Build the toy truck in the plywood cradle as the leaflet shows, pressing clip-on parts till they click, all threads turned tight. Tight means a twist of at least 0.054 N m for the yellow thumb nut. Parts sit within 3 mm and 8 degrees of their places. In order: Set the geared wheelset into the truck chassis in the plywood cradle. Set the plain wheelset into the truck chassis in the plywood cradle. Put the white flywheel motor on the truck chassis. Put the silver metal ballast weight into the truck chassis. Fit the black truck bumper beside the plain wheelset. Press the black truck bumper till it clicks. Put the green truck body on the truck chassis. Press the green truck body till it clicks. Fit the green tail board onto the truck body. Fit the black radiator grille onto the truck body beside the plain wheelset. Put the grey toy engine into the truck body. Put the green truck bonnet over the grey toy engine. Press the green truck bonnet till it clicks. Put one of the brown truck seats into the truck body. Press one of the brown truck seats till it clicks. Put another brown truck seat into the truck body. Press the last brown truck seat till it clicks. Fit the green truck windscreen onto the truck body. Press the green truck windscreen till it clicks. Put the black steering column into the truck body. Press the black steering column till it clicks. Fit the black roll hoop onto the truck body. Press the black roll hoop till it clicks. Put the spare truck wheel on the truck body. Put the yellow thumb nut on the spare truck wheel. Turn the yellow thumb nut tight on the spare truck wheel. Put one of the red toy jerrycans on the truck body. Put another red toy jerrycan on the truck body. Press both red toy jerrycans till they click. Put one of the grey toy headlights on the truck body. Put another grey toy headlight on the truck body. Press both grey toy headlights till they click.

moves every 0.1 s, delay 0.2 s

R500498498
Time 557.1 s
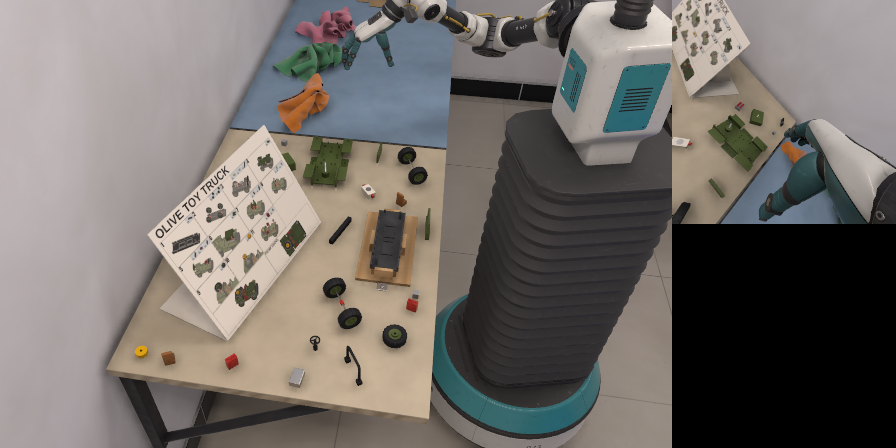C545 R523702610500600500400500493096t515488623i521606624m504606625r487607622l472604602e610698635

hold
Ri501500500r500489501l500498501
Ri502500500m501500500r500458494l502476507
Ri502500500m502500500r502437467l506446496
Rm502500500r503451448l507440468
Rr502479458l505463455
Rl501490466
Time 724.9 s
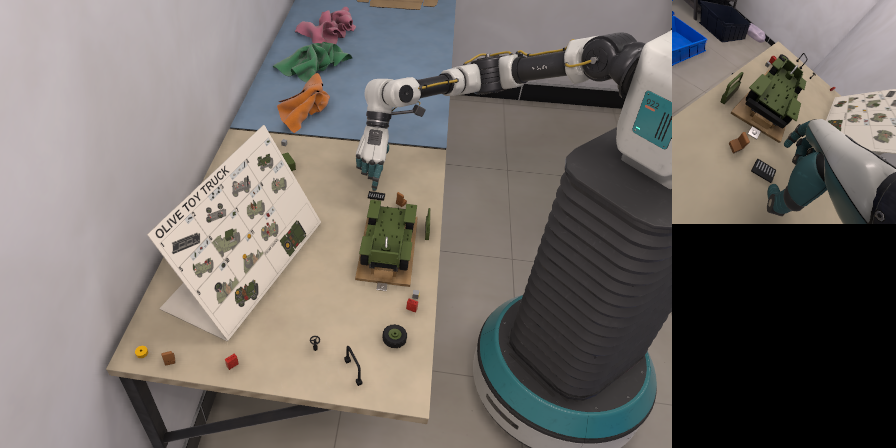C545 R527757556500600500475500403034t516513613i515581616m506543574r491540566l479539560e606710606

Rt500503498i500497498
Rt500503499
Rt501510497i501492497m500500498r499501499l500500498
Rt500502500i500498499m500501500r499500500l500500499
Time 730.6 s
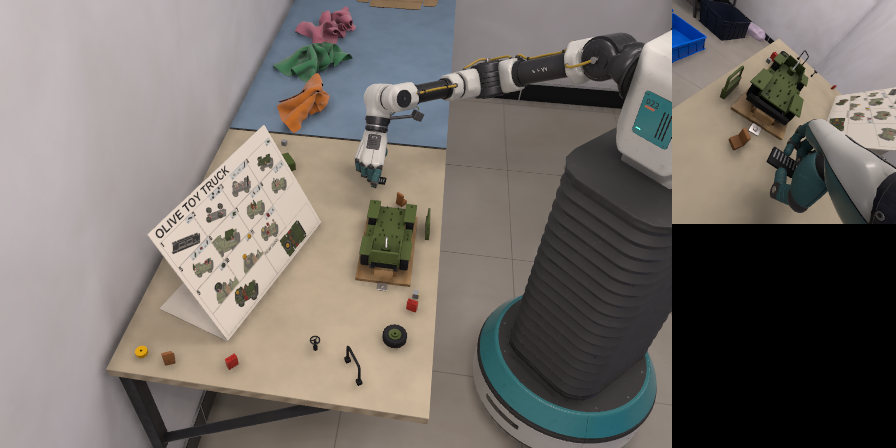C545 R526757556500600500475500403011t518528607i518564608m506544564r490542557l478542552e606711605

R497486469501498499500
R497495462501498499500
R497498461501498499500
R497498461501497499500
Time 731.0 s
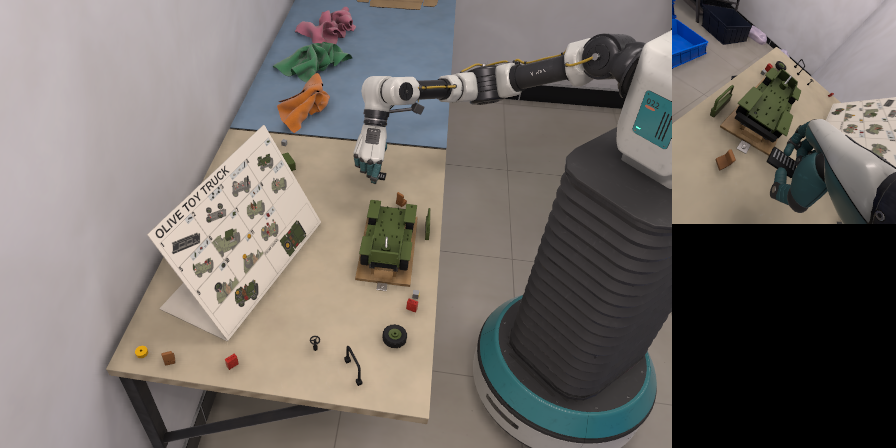C545 R525751547501600501477501403011t518528607i518564608m506544564r490542557l478542552e602714599

R497498461
R497498462501498500500
R497499464501498500500
R498502470501498500500t498503498i501495497r500501500
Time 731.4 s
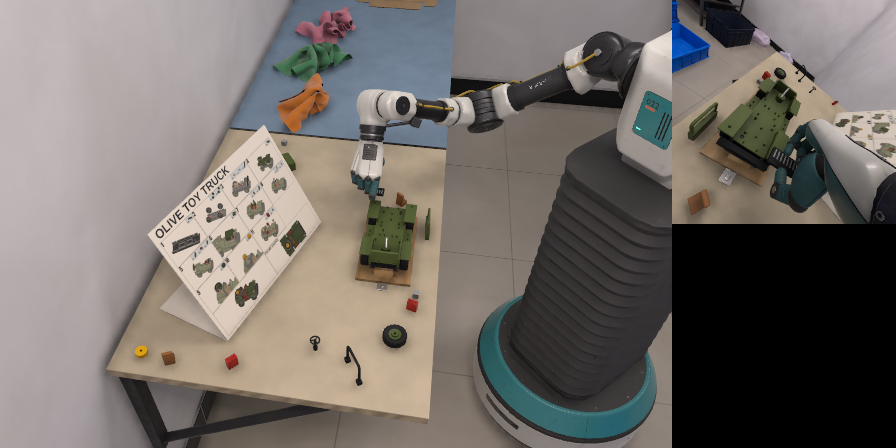C545 R523751532502600502480502402011t518528607i518564608m506544564r490542557l478542552e598722580

R499506480
R500505491
hold
hold
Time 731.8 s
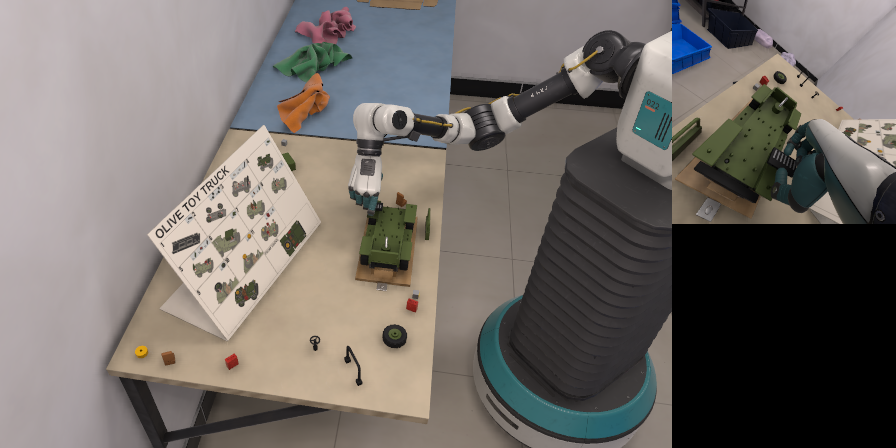C545 R521753521503600503482503402011t517529607i518564608m506544564r490542557l478542552e595724566

hold
R502502498499500501500
R502505496497501502500
R502507497497501502500
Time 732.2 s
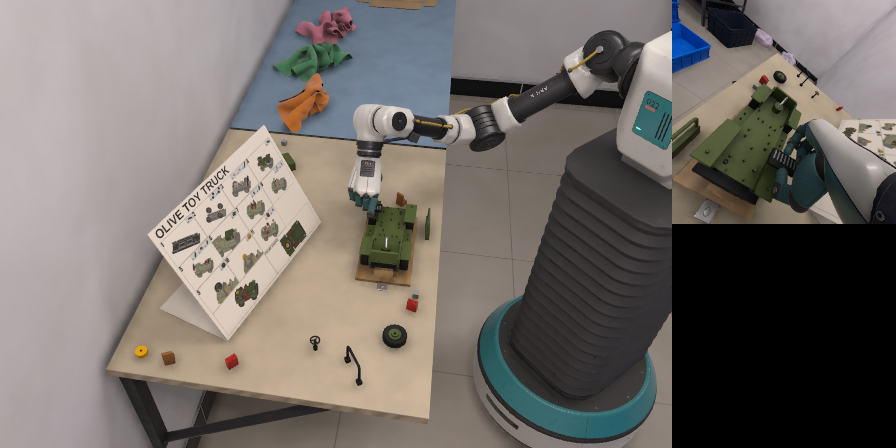C545 R521753521502600503482503402011t517529607i518564608m506544564r490542557l478542552e595725565

R502507499
R502504500500501501500
hold
R501499499
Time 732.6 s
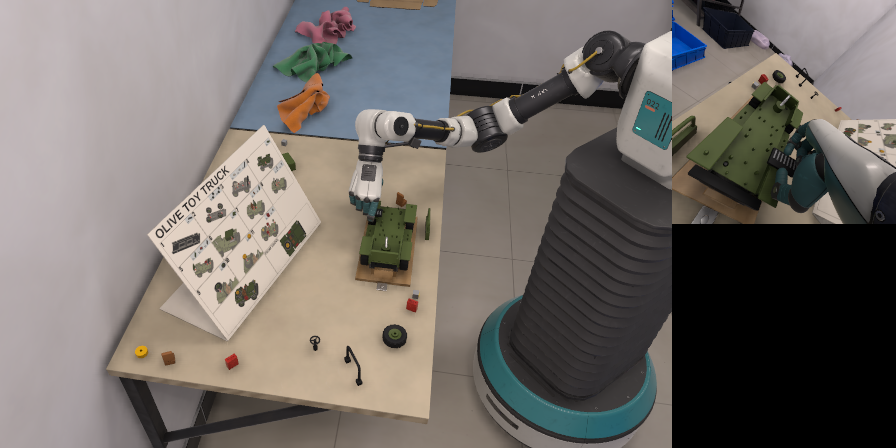C545 R521757520500600500481500402011t516529607i518564608m506544564r490542557l478542552e597726566

hold
hold
Rt500501499i500497499
Rt500500501i500499500
Rt500498500i500502500
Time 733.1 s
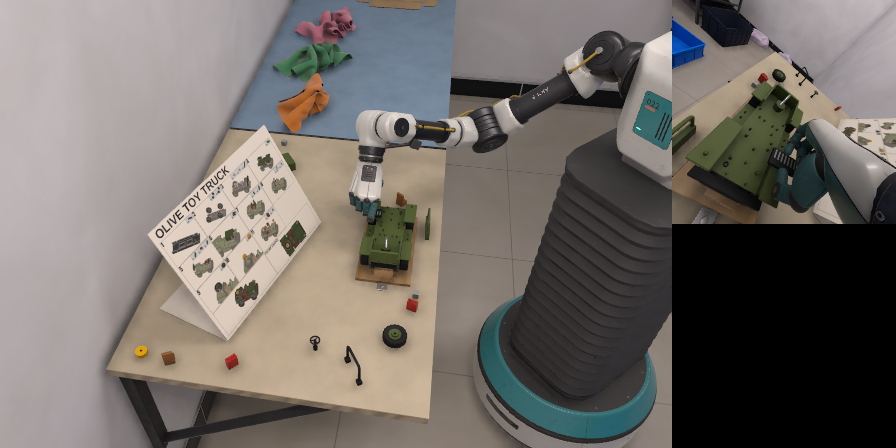C545 R521757520500600500480500402011t516529607i518564608m506544564r490542557l478542552e597727566

Rt499495501i499504500
Ri499504500
Rt500496500i500503500
hold
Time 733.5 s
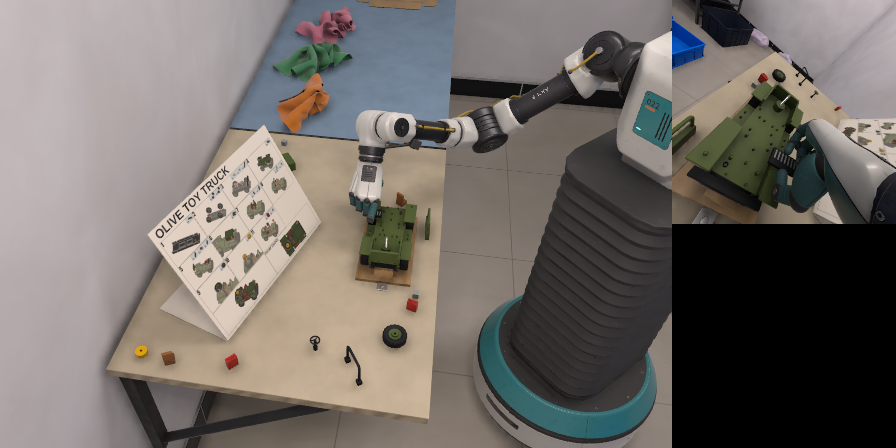C545 R521757520500600500480500402015t516526607i517567608m506544564r490542557l478542552e597727566

hold
Rt500498500
Rt500497500
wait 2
Rt501498501
R502498501
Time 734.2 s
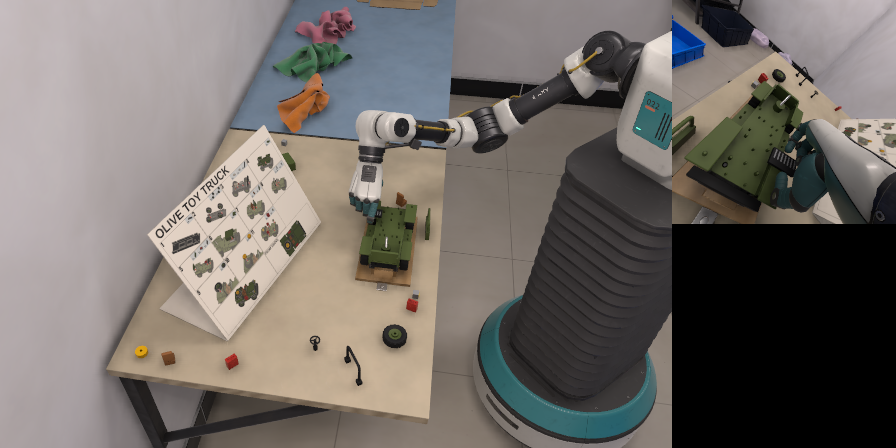C545 R521757520500600500480500402019t515523606i517569608m506544564r490542557l478542552e597727566

R502494501
R502489500t501499501
R501483499t501501501m500500501r500500501l500500501
R501479499t501502500m500499505r500498503l500500503
R501478499m500499507r500497504l501498505
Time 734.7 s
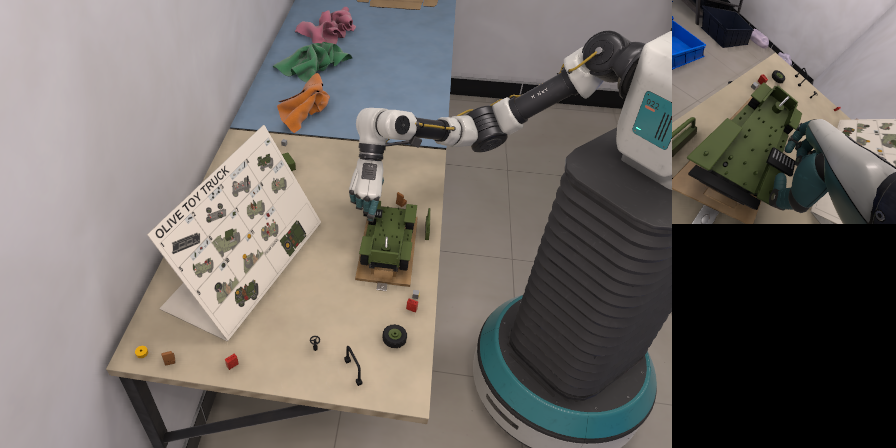C545 R521754520500600500480500402020t516522607i517569608m506544564r490542557l478542552e597726566

R501480500m500500507r500497504l500499503
R501486500m500500505r500499503
Rr500500502l500500502
Rr500501503l501499503
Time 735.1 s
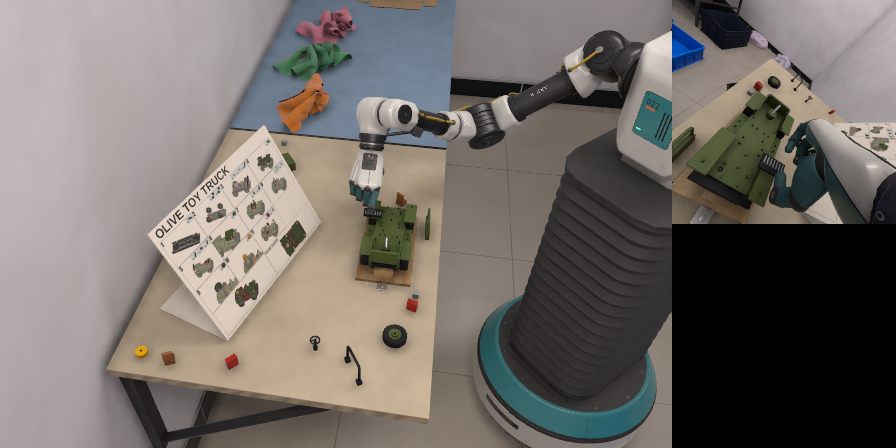C545 R521747520500600500480500402018t517524607i517569608m506544573r490539562l478540556e595724567

Rl501499503
hold
Rt500500501i499501502
Rt501495508i498508510
Rt501482516i498522516
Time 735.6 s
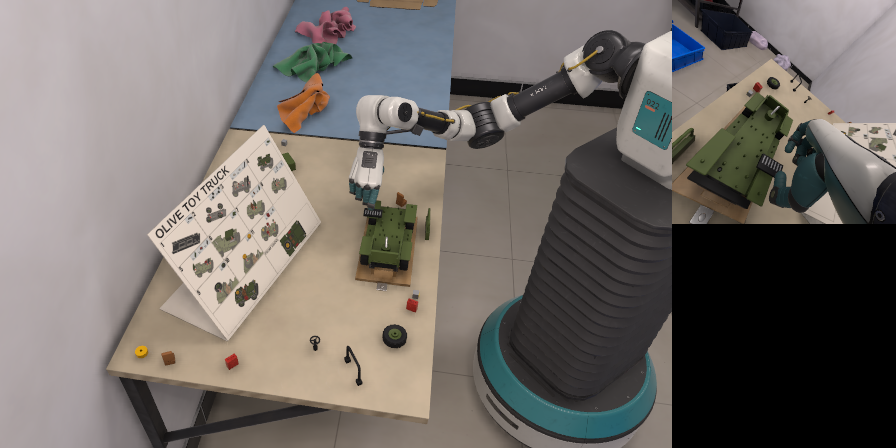C545 R521746520500600500480500402017t517524607i517569608m506543574r491540565l479539559e595724567

Rt500471515i499529512m500500501
Rt500472507i500522504
Rt498482500i501513499r500500501
Rt498492499
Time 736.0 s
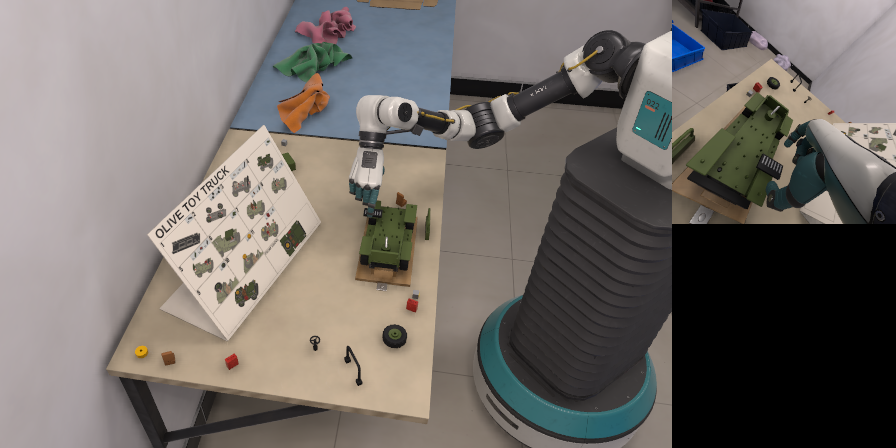C545 R521746520500600500480500402055t518500624i515597625m506543574r491540565l479539559e595724567

hold
Rt499499500
Rt499504501i499492502
R502498499500503502500t500511501i500482502
R502497499501507503500t500513501
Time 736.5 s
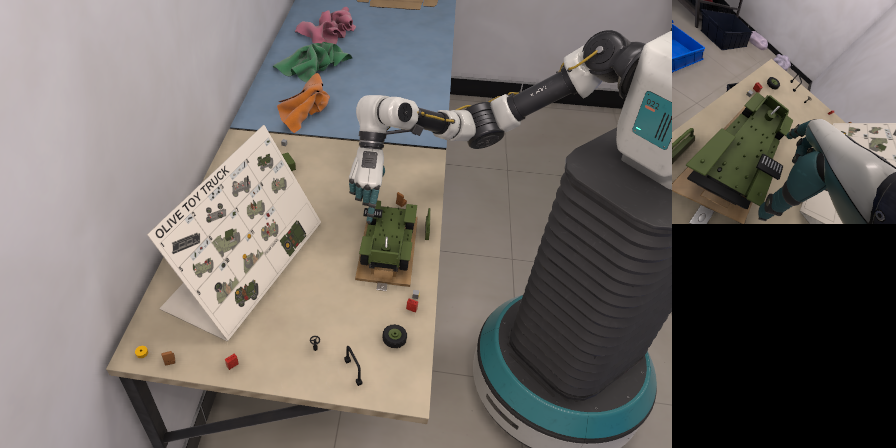C545 R521746520500600500480500402072t515488623i515606624m506543575r491540566l479539560e595724567

R502497499502512505500t500512501i500489500
R503497498502516507500i500496500
R503497498502518508500i500497500
R503497498503518508500t500502498
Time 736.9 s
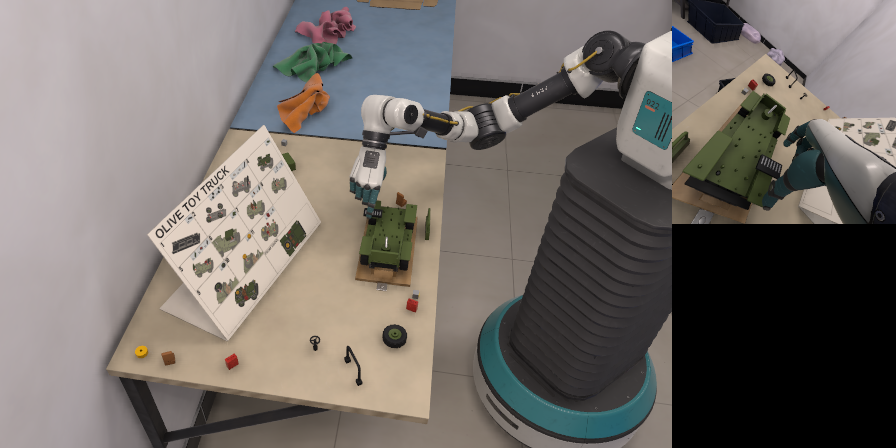C545 R521746520496600501472500404049t515501626i515587626m506543575r491540566l479539560e597726568

R502497497504518508500t500497499
R502497497505518507500t500502500i500494500m500500498r500501498l500500499
R502497497505518507500t500504500i499500500m500500499r499500500l500499500
R502497497506518507500t500504500i500501500m500500501l500500501
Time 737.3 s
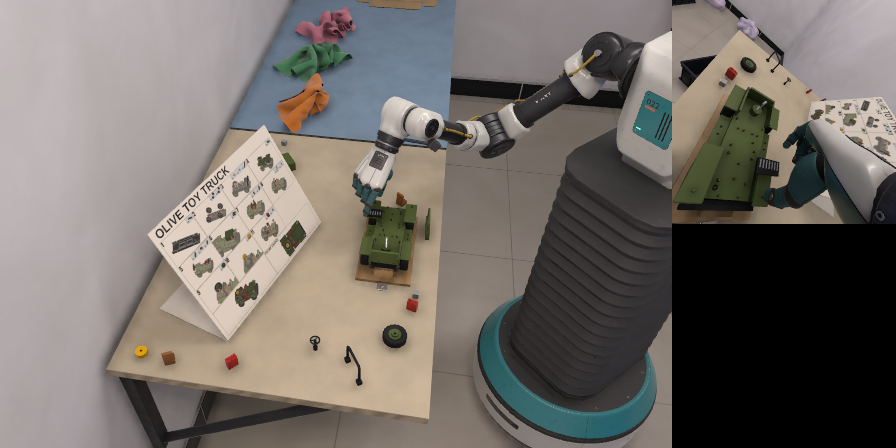C545 R521746519487599508448500414044t515505625i515585626m506543575r491540566l479539560e603732566

R502497497506518507500t500503500m500500501r500500501l500500501
R502497497506518506500t500501500i500497500l500500499
R502498497507519505500t500501500i500501500l500500499
R501498497508519505500t500503500i500497500m500500499r500500499
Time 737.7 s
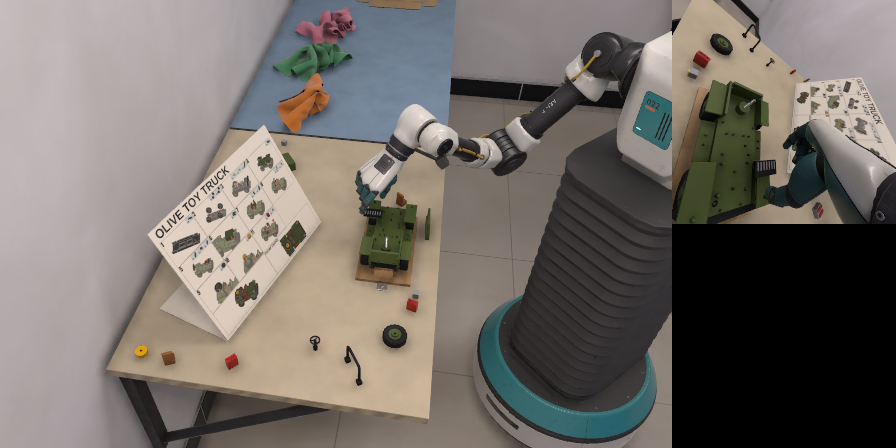C545 R521745519481596519428500430041t515508625i515584626m506543574r490540566l479539560e609738554

R501497497508518505500t500501500i500502500m500501500r499500500
R501497497508518504500m500501500
R501497497508518504500m500500501
R501497497508519504500
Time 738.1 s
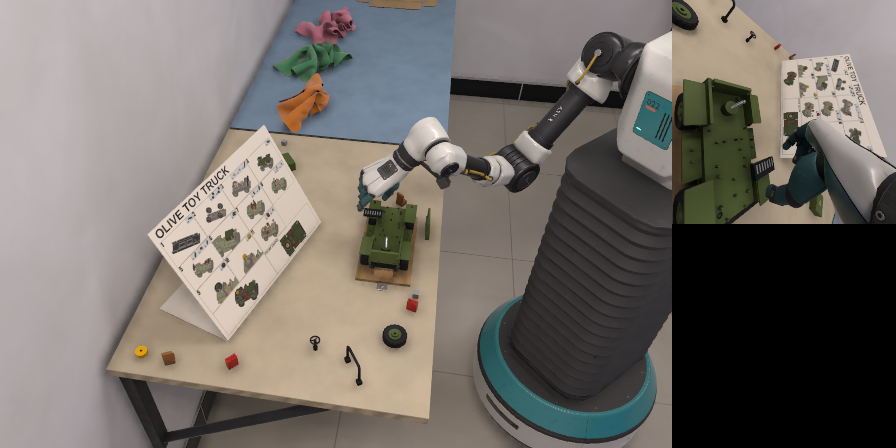C545 R521744518482592534411500454039t515510625i515583626m506544574r490540566l478539559e614739537

R500497497509518503500r501500500
R500497497509518502500
R500497497509518502500
R500498497508518501500m500500499
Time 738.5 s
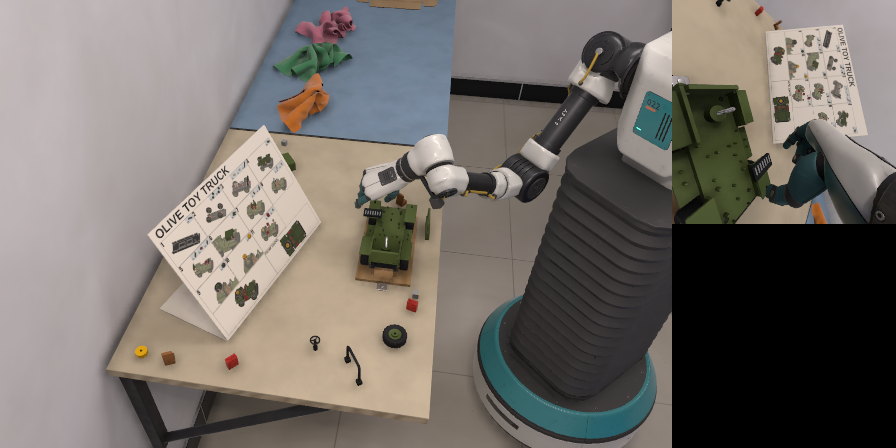C545 R521744518488588547403500475039t515510625i515584626m506544575r490540566l478539559e615737529

R500498498508518501500
R500498498508517500500
R500498498507514500500
R500497499505511500500
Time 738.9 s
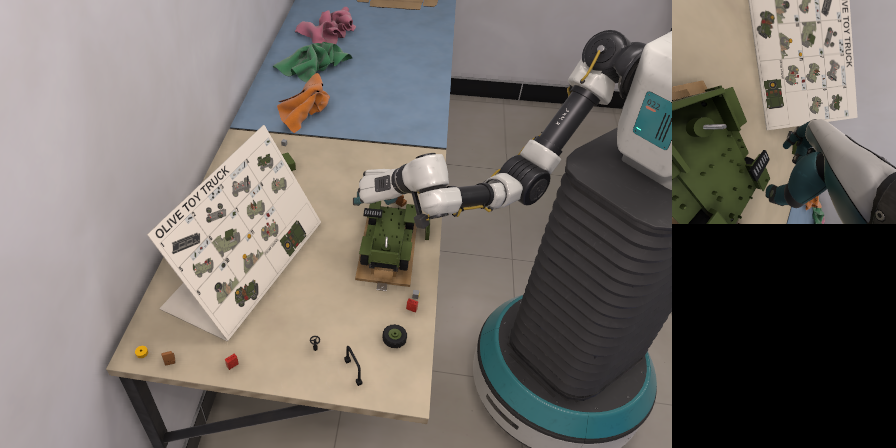C545 R521743517501581558400500501039t515510625i515584626m506544574r490540566l478539559e612731521

R501498499503506500500
hold
hold
R501498500
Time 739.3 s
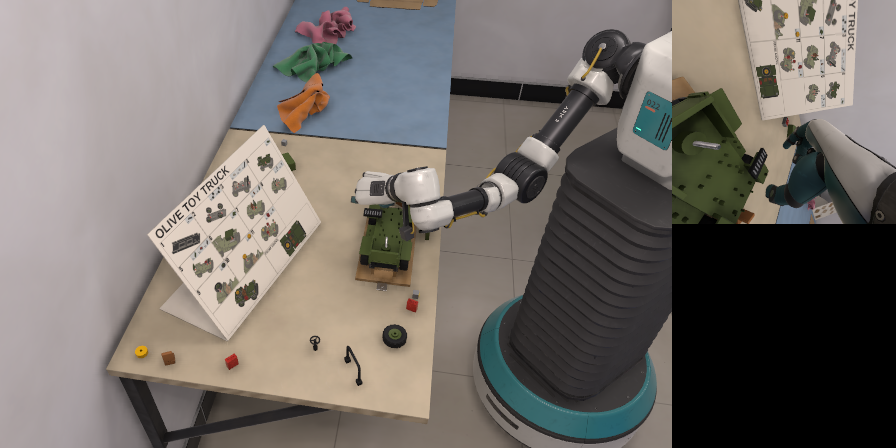C545 R521743517511577563401500516039t515510625i515584626m506544574r490540566l478539559e608726517

R501498500
R501502500
R501510501
R502517501500501500500
R502519501
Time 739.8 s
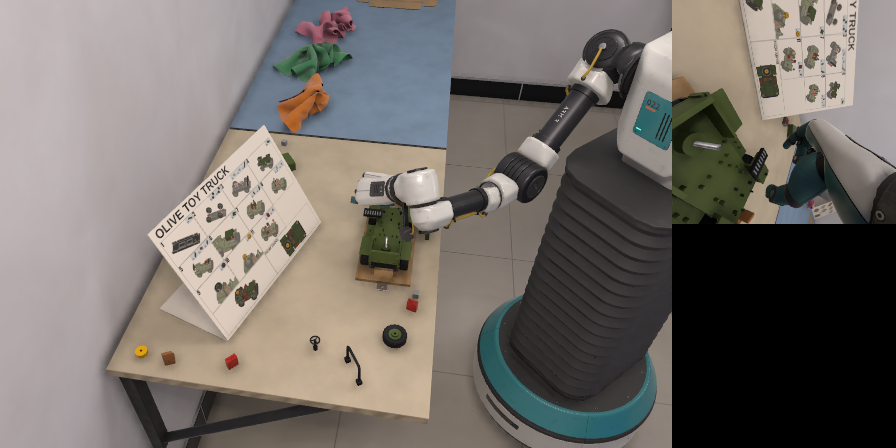C545 R521743517511577563401500516039t515510625i515584626m506544574r490540566l478539559e608726517

R501518501
R501514501
R501509500
hold
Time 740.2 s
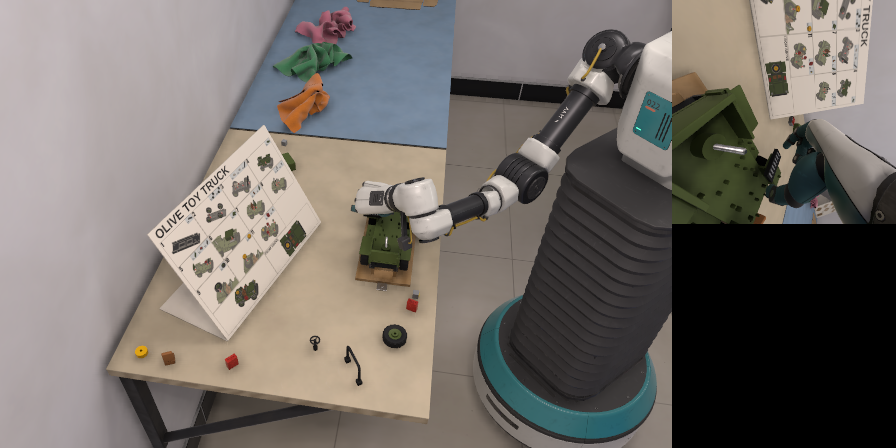C545 R521752517511577563401500517039t515510625i515584626m506544574r490540566l478539559e609728519

hold
hold
Rt500504500i500496500
hold
Ri500496500
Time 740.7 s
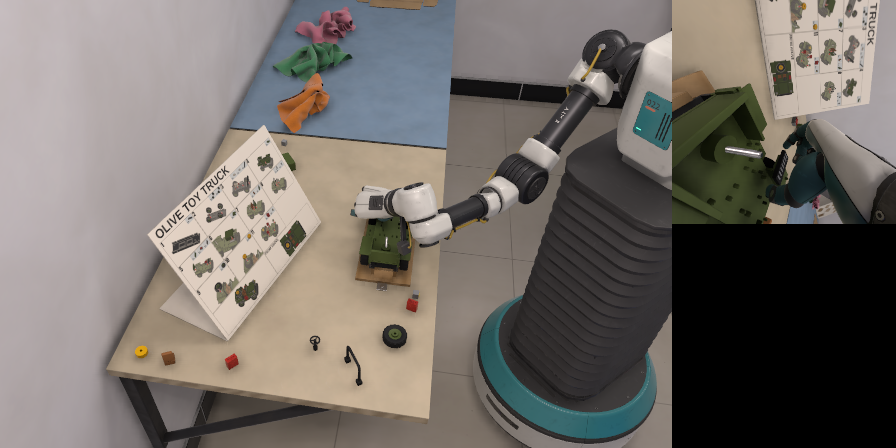C545 R521754517511577563401500517039t515510625i515584626m506544574r490540566l478539559e609728519

Rt500503500i500495500
Rt500503500i500495500
Rt500504500i500495500
Rt500504500i500494500
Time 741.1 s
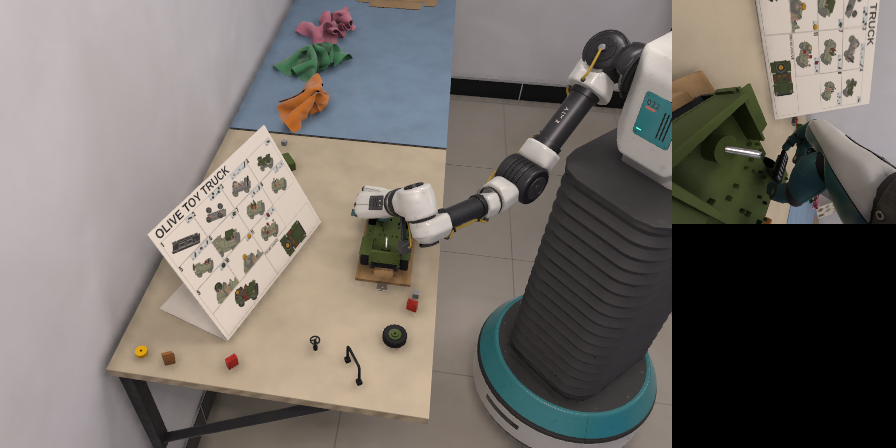C545 R521754517511577563401500517033t515514625i515579626m506544574r490540566l478539559e609728519

Rt500504500i500494500
Ri500496499
Rt501509498i501492498m500500498r500500498l501500499
Rt501515497i501487497m500500497r500500497l501500497
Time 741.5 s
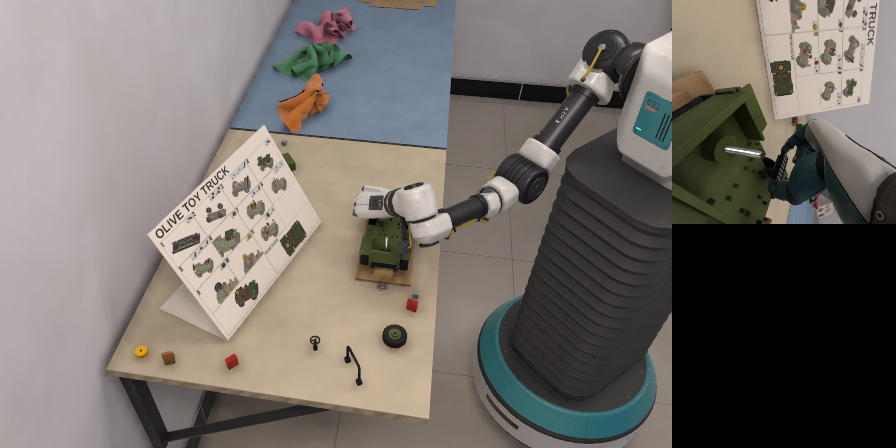C545 R521754517511577563401500517028t515516625i515574626m506544574r490540566l478539559e609728519

Rt501515497i502486497m500500497
R502495500t501515498i502485497m500500497r500500497l501500497
R502489500m500500497r500500497
R501482500m500500497l500500498
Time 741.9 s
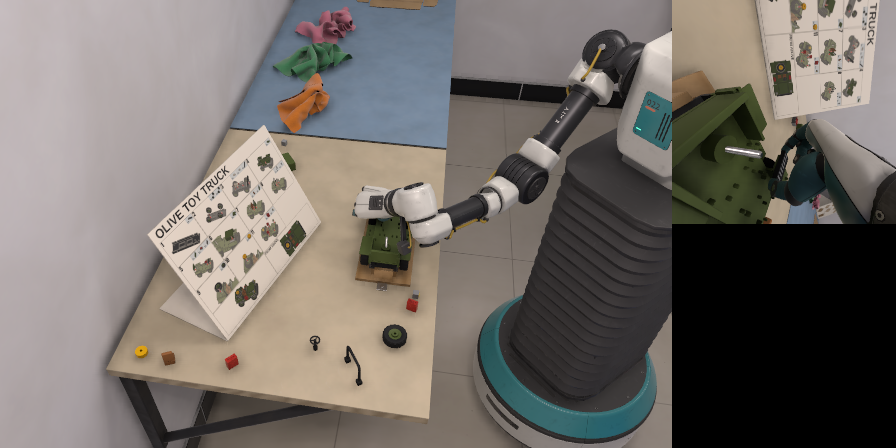C545 R521753517511577563401500517026t515518624i515574625m506544570r491540563l479539556e609728519

R501478500m500500497r500500497l500500498
R501478500
R501479499m500500497r499501497l500501498
R501484499
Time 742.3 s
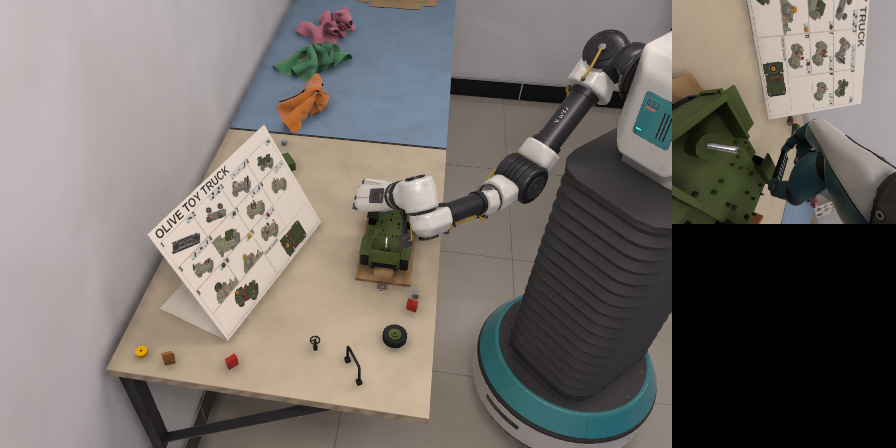C545 R521747517511577563401500517026t515518624i515573625m506544567r491540560l479539554e609727518

R501490500
R502496500m500501498r500501499l500501499
hold
hold
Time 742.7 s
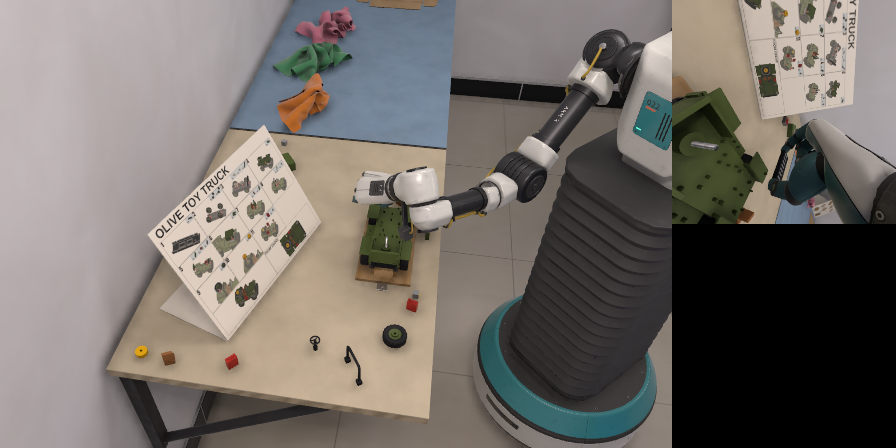C545 R521743517511577563401500517026t515518624i515573625m506544564r490541557l479540552e608726518

Rr500501499l500501499
R501498500499500500500
R502498501496500501500
R504498503492500502500
R506498506488501502500
R507498507484501502500
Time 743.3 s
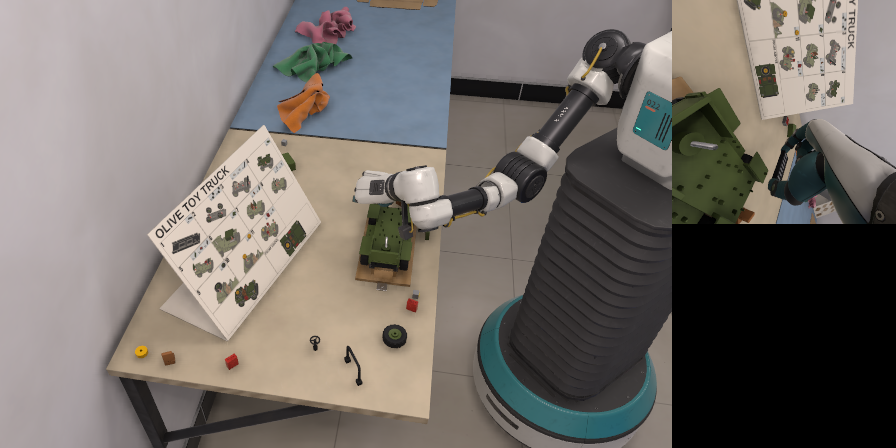C545 R521743517511579560401500517026t515518624i515573625m506545563r490542556l478542551e608727519

R507497507482500503500
R507498507481500503500
R508498508481501503500
R508498508480501502500
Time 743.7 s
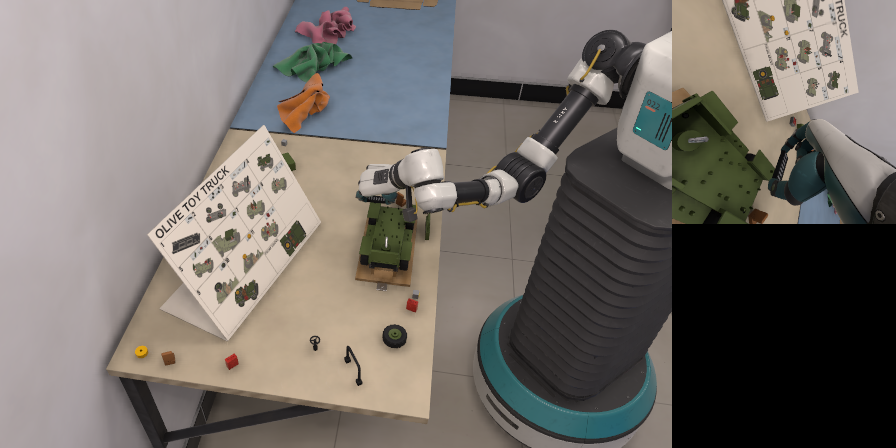C545 R523743519508589544402500518026t515518624i515573625m506545563r490542556l478542551e610731523

R507498508480500503500
R507498508481500503500
R508499508481501503500
R508499508480501503500
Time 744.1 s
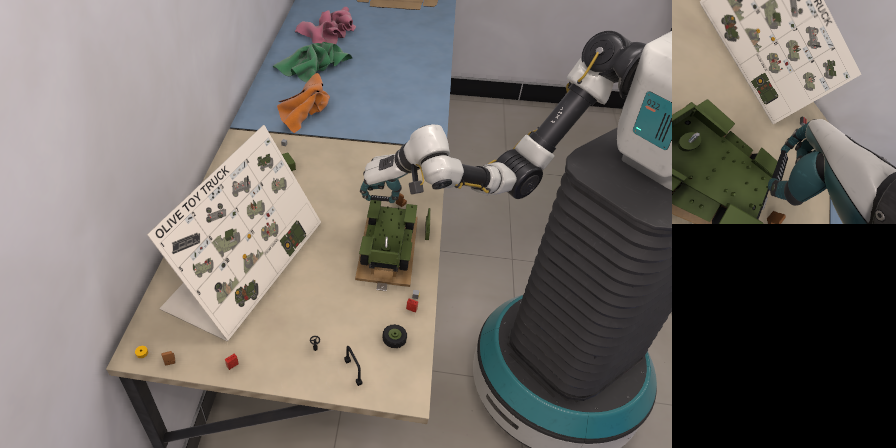C545 R526743522503599515402500518026t515518624i515573625m506545563r490542556l478542551e612738537

R508499509481500503500
R507499509481500503500
R507500508481501503500
R508500508480501503500
